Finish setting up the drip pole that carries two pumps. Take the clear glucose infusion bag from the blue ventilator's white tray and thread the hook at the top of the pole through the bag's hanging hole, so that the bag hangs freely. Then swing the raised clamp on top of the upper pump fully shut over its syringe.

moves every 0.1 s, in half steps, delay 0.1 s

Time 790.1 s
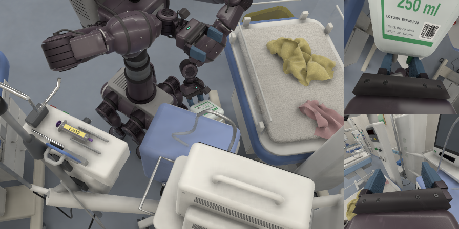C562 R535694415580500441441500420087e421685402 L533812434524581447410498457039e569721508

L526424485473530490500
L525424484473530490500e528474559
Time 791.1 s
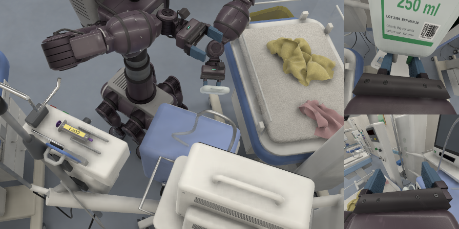C562 R534694415580500441441500420087e421685402 L544775424489547412401498512039e585721537

L521420475471532504500e519532533
L521418477472530506500e509514518
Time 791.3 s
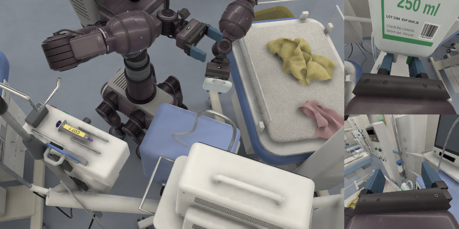C562 R535694415580500441441500420087e421684402 L546767422478538410403499523039e587724540

L522410476472530509500
L524402472473530510500
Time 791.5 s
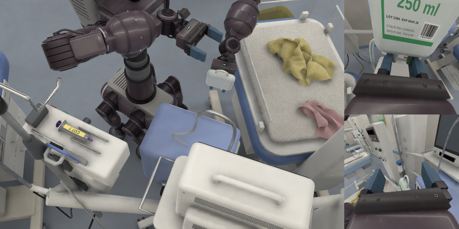C562 R535694415580500441441500420087e421685402 L548758419468529410406499533039e587723542

L527396470476530511500
L526392468476530511500
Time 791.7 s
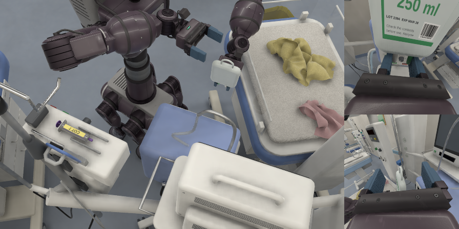C562 R535694415580500441441500420087e421685402 L551748416458520412410499543039e585719540

L523390468478528511500
L513398460481524512500
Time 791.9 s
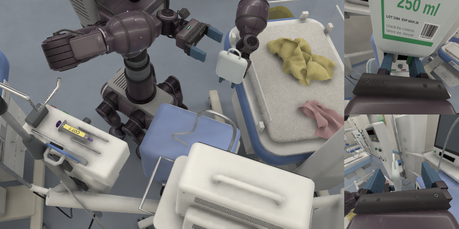C562 R534694415580500441441500420087e421685402 L553737413448511415415500552039e582715537

L501406454484518509500
L484426452488510507500
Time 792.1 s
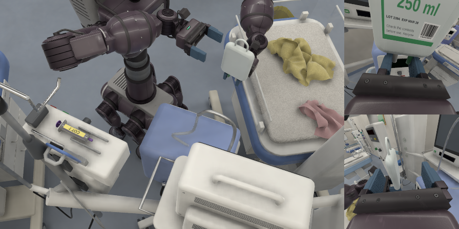C562 R535694415580500441441500420087e421685402 L554728409442505419418500558039e580714532

L475442456491504504500
L475462466
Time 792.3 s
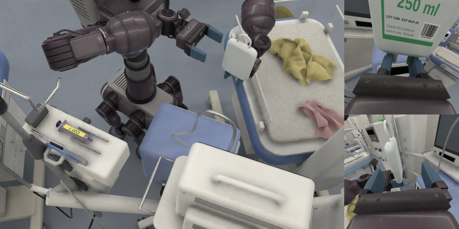C562 R534694415580500441441500420087e421685402 L552721404441501420420500559039e578713528

L482474476
L492486486498500501500
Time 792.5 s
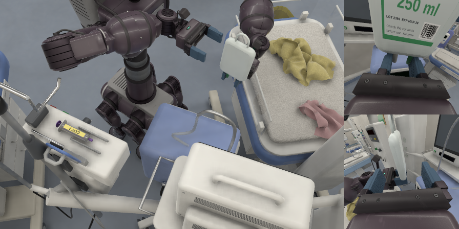C562 R535694415580500441441500420087e421685402 L550719401441501420420501559039e576712525

hold
hold
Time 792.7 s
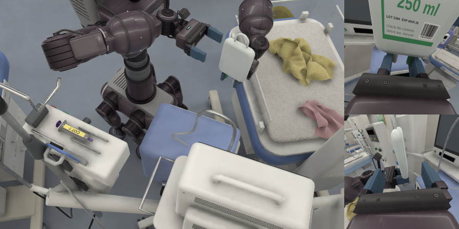C562 R534694415580500441441500420087e421685402 L549718401440500420420501560039e575712524

hold
hold
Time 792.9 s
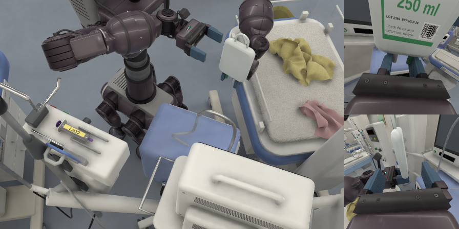C562 R535694415580500441441500420087e421685402 L549718401440500420420501560039e576712524

R506500495500500500496
R518500487500500500491
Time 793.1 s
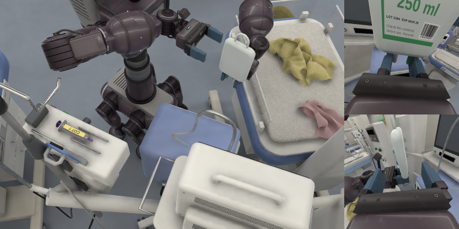C562 R535694415580500441441500420087e421685402 L549718401440500420420501560039e576712524

R537500475
R548498467500500500491
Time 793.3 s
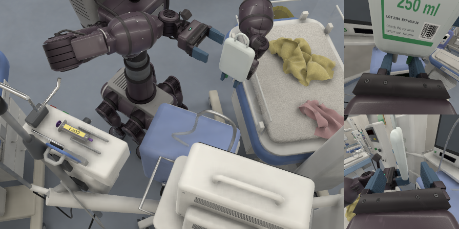C562 R538694413580500441441500420078e423685401 L549718401440500420420501560039e576712524

R554500462
R551500462e534500499
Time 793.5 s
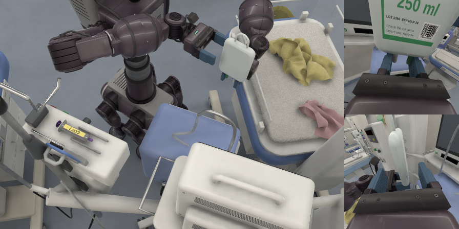C562 R543694409580500441441500420074e427685401 L549718401440500420420501560039e576712524

R540500470
R527500480
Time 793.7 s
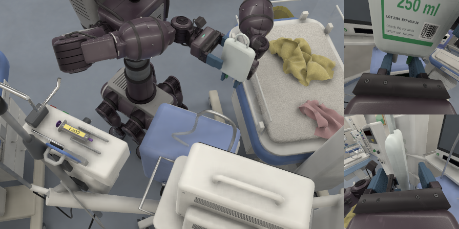C562 R548694405580500441441500420074e430685401 L549718401440500420420501560039e576712524

R513500490 L498498501
R503500498500500500497
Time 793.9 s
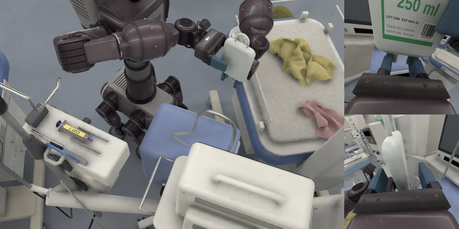C562 R550694404580500441441500420074e431685400 L549718401440500420420501560039e576712524

R498498501500500500497
R498498501
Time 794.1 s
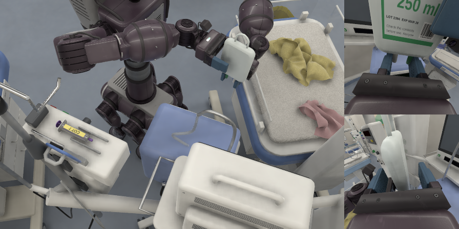C562 R550694404580500441441500420074e431685401 L549718401440500420420501560039e576712524

hold
R499500498500500500460
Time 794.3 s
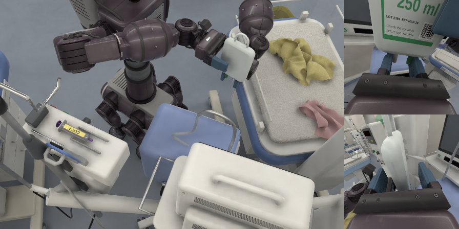C562 R550694404581500441441500419074e431685400 L549718401440500420420501560039e576712524

R500500500500500500460
R500500500500500500460
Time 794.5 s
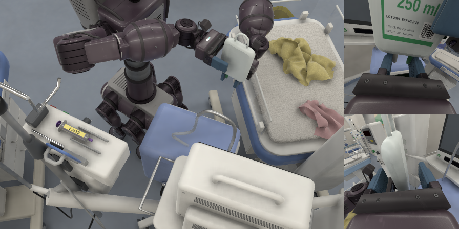C562 R550694404581500441441500419060e431685400 L549718401440500420420501560039e576712524

R501500502500500500460
R500500500500500500460
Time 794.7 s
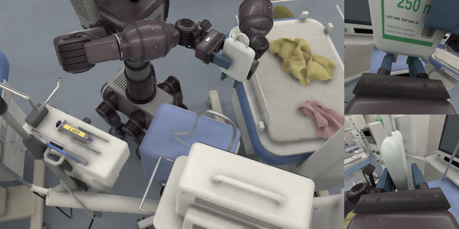C562 R550694404581500441441500419034e431685400 L549718401440500420420501560039e576712524

R498500501500500500466
hold
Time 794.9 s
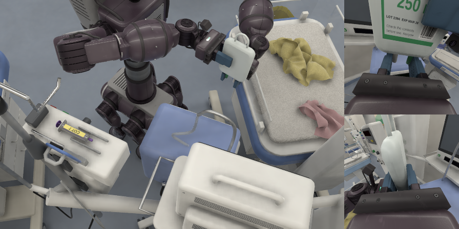C562 R550694404580500440440500420024e431685400 L549718401441500419419501559039e576712524

R500498503
hold
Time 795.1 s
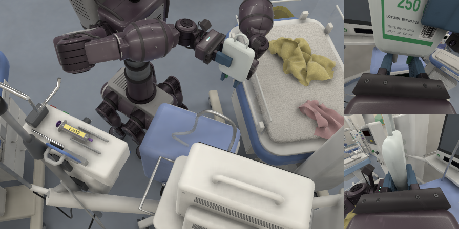C562 R550694404580500440440499420024e431685400 L549718401441500419419501559039e576712524

hold
hold
L499500498500500500536
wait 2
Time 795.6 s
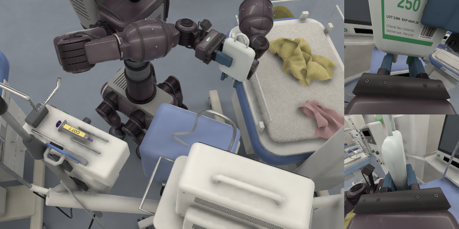C562 R550694404580500440440499420024e431685400 L549718401441500419419501559039e576712524

hold
hold
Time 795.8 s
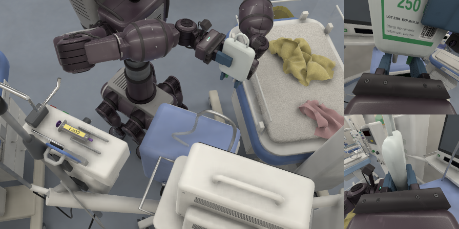C562 R550694404581500441441500419024e431685400 L549718401441500419419501559059e576712524

hold
L501500504
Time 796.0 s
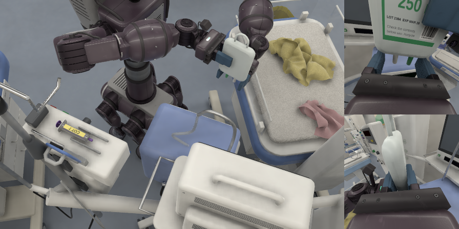C562 R550694404581501441441500419024e431685400 L549718401441500419419501559075e576712524

L508500511
R499498498 L518500524
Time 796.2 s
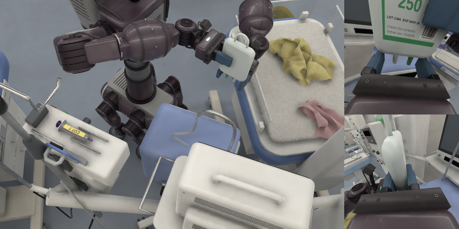C562 R550694404581501441441500419024e431685400 L549718401441500420420501559075e576712525

R494492492 L533502545
R484482482 L545504564
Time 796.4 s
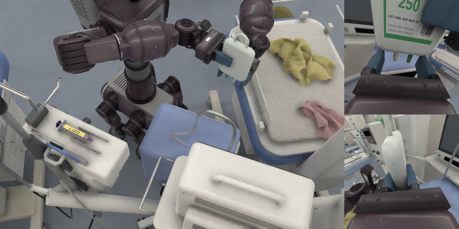C562 R549694404581501441441500419024e430686400 L551718404441500419419501559075e578712529

R472464469499502498500 L560506580e526494575
R460448460 L565510591e525494584
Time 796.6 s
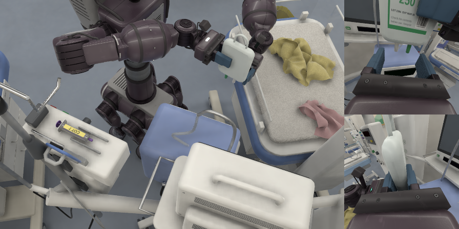C562 R548692402580501441441500420024e427686400 L557719410441500419419501559075e580711536

R447430452499506498500 L565516591
R439418451499508498500 L560520585
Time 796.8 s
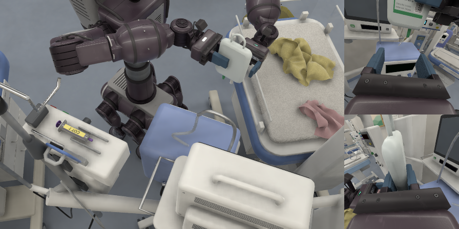C562 R543687397580500440440500420024e421687399 L563720420441500419419501559075e583711545

R435406453500510500500 L548518569
R436402458500510500500e448496514 L537514550
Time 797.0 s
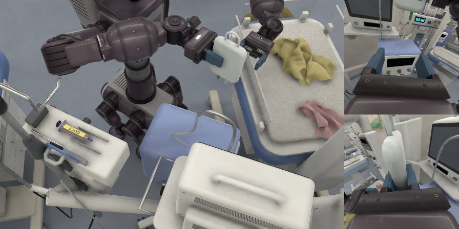C562 R537678392578500437437500422024e415687400 L569722428441500419419501559075e585712552

R434400462499510498500e455494516 L517508527
R434402462499512498500e466502508
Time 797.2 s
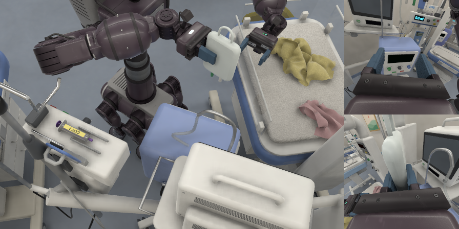C562 R531668388576501435435500424024e411687402 L573723432441500419419501559075e585713555

R433402460499512498500e477508499 L500500500
R435402459499512498500e486508495
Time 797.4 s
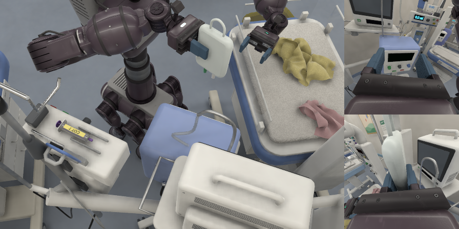C562 R524658385573500432432500427024e408687402 L573723433441500419419501559075e585713555

R431406457499512498500e488508497
R428414456500512500500
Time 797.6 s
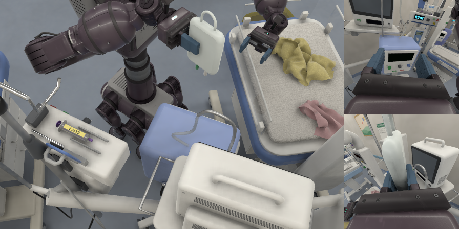C562 R517649380571500429429500429024e407688401 L573723433441500419419501559075e585713555

R420428450500512500500
R415440443499514498500e480514493
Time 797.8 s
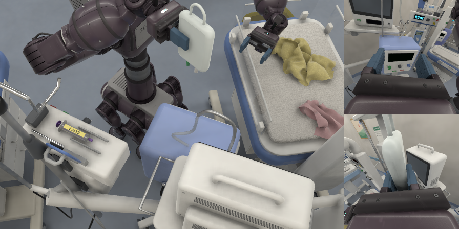C562 R510641376568501427427500432024e405689402 L573723433441500420420501559075e585713555

R407454435499516498500
R404462432499514498500
